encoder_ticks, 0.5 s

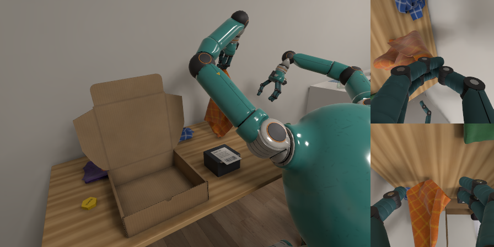R joints 123 71 -66 83 127 -82 -142, 572 -122 1004, 0 58 -81, -99 -10 -7, 80, tips 0 -49 146, 12 48 147, -12 48 147. L joints 164 61 -85 82 -84 101 48, 571 150 1199, 56 10 -83, 83 -12 55, 0, tips 0 5 142, 12 8 141, -12 -1 145. Torso joints 323. Base. Camera -398 628 1362, 89 -25 -39, -30 -95 -9
3453,2858,1295,2996,3489,1119,432,80,0,-49,146,12,48,147,-12,48,147,3910,2744,1086,2983,1095,3200,2596,0,0,5,142,12,8,141,-12,-1,145,323,0,0,2048

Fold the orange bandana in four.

3407,2885,1331,3010,3552,1135,393,80,0,-49,146,12,48,147,-12,48,147,3959,2724,1137,2966,1026,3244,2620,0,0,-14,130,12,17,135,-12,18,134,323,0,0,2048
